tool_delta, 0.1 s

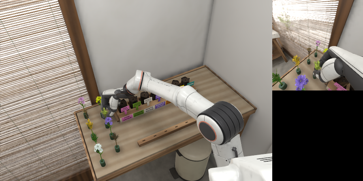R -217 830 702, -34 86 -37, -69 4 72, 0, tips 22 55 176, 23 75 178, 9 62 96, -14 57 86, -30 57 77. Base. Camera 918, -5 68 73, 100 8 0

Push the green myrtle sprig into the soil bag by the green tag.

R501500499t501507498i501493497m500500496r499501496l500501498 B500500500
